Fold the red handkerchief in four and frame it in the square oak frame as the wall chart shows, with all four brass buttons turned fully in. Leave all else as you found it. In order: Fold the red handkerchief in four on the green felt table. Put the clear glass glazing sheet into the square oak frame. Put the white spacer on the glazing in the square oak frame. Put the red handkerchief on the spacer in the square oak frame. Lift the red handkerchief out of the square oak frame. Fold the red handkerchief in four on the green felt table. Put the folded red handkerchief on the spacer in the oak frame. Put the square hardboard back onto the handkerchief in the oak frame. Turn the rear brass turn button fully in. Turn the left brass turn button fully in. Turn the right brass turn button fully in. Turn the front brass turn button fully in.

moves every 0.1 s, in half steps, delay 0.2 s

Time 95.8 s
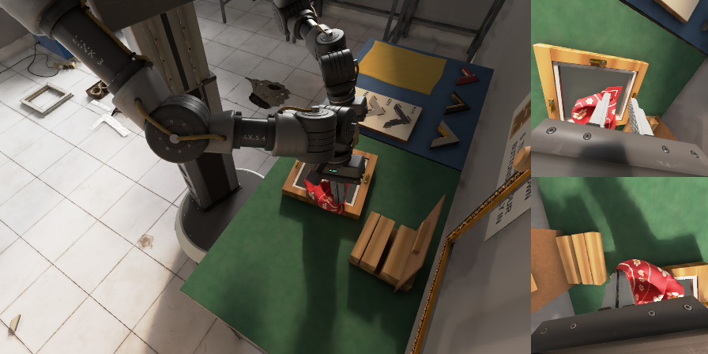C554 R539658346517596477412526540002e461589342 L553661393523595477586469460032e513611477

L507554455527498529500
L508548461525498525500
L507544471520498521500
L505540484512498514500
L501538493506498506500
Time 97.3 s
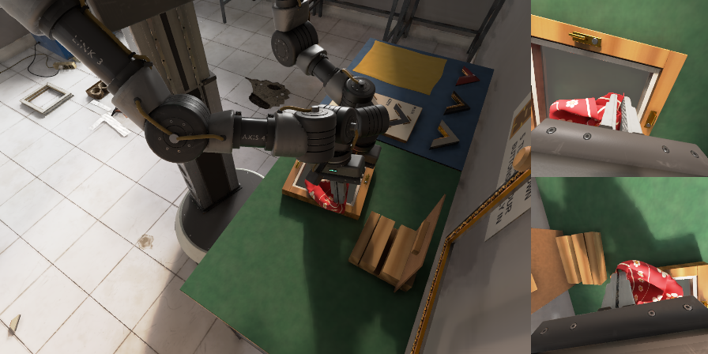C554 R539658346518596477412526540002e461589342 L554682383495600502591505459005e515613444

L492502502504500507500
L493502504505500509500
hold
hold
hold
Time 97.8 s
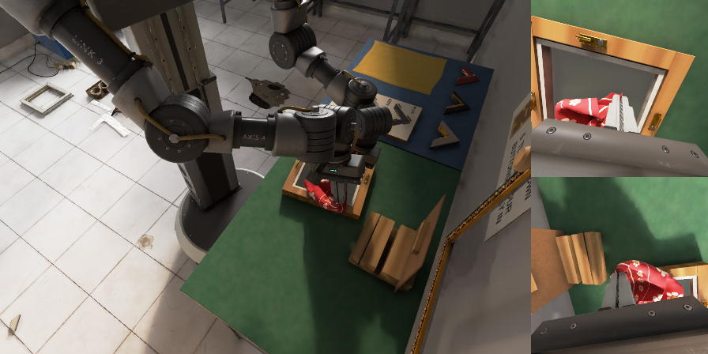C554 R539658346517596477412526540002e461589342 L553682383489599505591511460003e514613440

hold
Le511498496
hold
Le524496494
Le530494493
Le535494493
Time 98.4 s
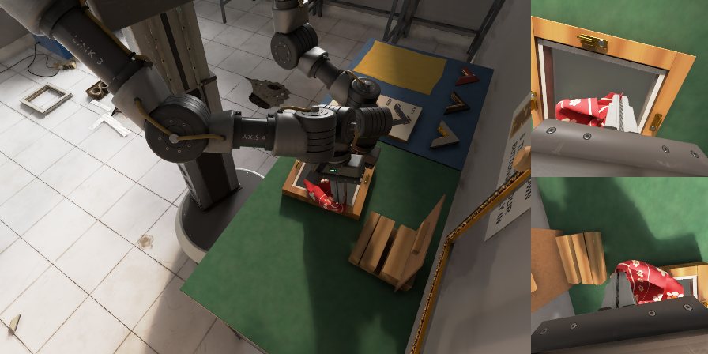C554 R539658346518596477412526540002e461589342 L553682383489599505591511459003e516612440

Le533494493
Le537492493
Le543490495
Le544488497
L500502500e547486499
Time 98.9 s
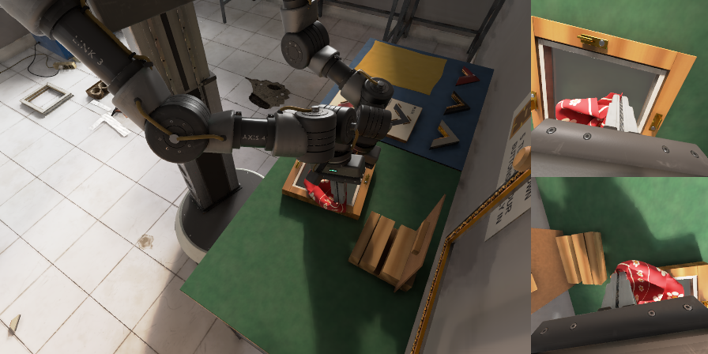C554 R539658346518596477412526540002e461589342 L553682383490599505591511459003e525611439

Le553484501
Le554484503
Le554482503
Le555480504
Le555478504
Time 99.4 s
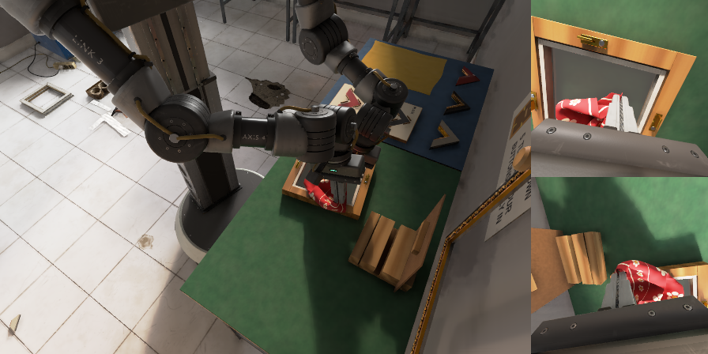C554 R539658346518596477412526540002e461589342 L553682383490599505591511459003e538607439

Le554476503
Le553474501
Le551472497
Le548472497
Le546470493
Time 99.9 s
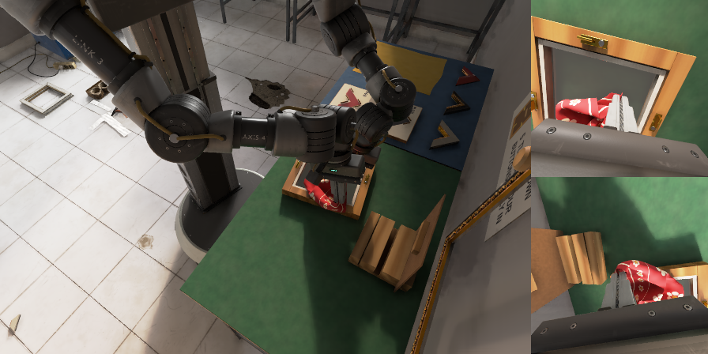C554 R539658346518596477412526540002e461589342 L553682383489599505591512459003e551601440

L500502500e545468491
Le543468488
Le542466486
R499496498 L500496500499502498500e542466489
R493484495500502496500 L501472502495504496500e540468506
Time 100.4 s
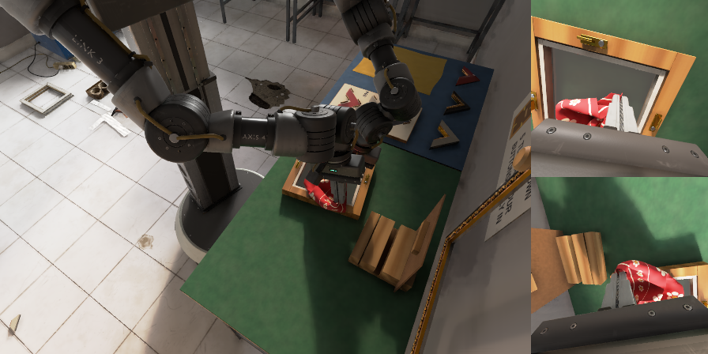C554 R539658346518596477412526540002e461589342 L553682383489599505591512459003e562593438

R485470490499502489500 L499446503493506490500e533476523
R482460487500502487500 L499430503491506487500e533476527
R479458486500502487500 L497430504490506485500e537468518
R481458485500504487500 L499430503488508486500e541462512
R482460485500504487500 L499432503489508488500e532466508
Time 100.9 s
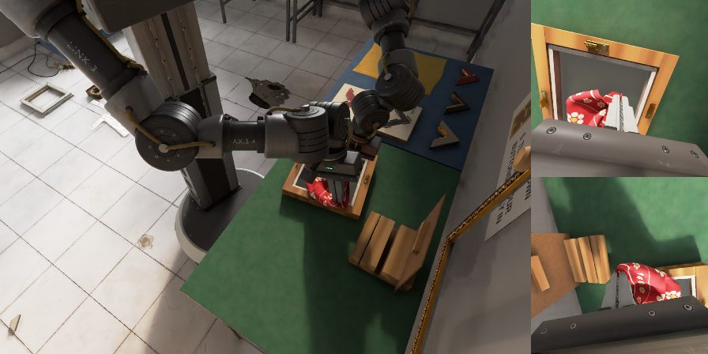C554 R537652344524594477415532541002e453594340 L553672384497600499590502456003e572585441

R482458485500504487500 L500430500489508488500
R481456485498504488500 L499428498490508485500
R482454487497504486500 L496426493489508483500e531456474
R482452487499504485500 L494426489488508482500e544428451
R482452487500504484500 L496424489488508482500e549408435
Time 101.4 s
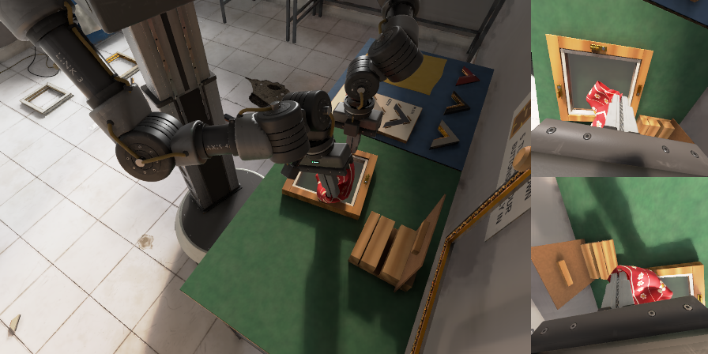C554 R532641340534591475420542544002e444599341 L552654384509599489586487450003e579577441

R483450486499504482500 L495424487486508483500e538398420
R483448486498504483500 L495422487486510483500e527386403
R481444485498504483500 L492422486488510482500e511376382
R480446484498504483500 L492422486488510482500e486368366
R478448476498506483500 L493426483488508482500e462370359
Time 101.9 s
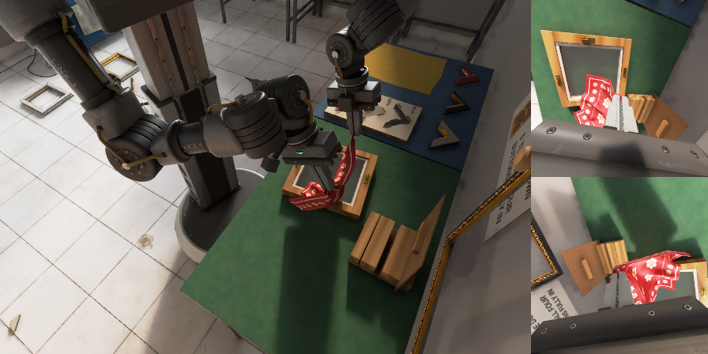C554 R528628337546585473429553546002e437604347 L551634381523594475578467447003e588551420

R478454469499506485500 L493432474489508483500e437380363
R478462464500504487500e476514518 L492442464491506484500e423398376
R479472457499502489500e472510504 L491458455492506486500e423426401
R479476450499502489500e476504493 L487468443491504487500e433450427
R479488441500502491500e487504493 L484482433493504490500e451476452
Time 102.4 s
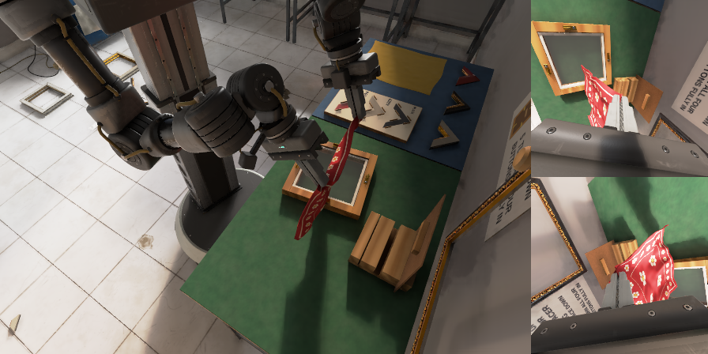C554 R523618331555578471438562548002e434608354 L549619377532588464570452446002e578527394

R480494434499502494500e491502487 L484490424493504492500e464488467
R479496427499502494500e491498475 L484496420496504493500e466488471
R479496423499502494500e488496466 L481498419494504494500e456476465
R477498419499502494500 L480498417494504494500e451468465
R475498420499502494500 L480498417494504494500
